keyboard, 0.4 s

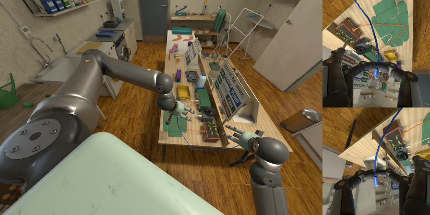R 417 526 219, 36 80 48, -81 1 58, 1, tips 0 -13 129, 23 87 140, 0 6 132, -23 88 141. L 113 517 395, 40 82 42, -80 9 59, 0, tips 0 12 129, 23 -78 145, 0 -6 131, -23 -78 145. Base. Camera 837, 0 78 63, 100 0 0

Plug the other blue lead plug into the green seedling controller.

R> x1 B -8 44 -1.5
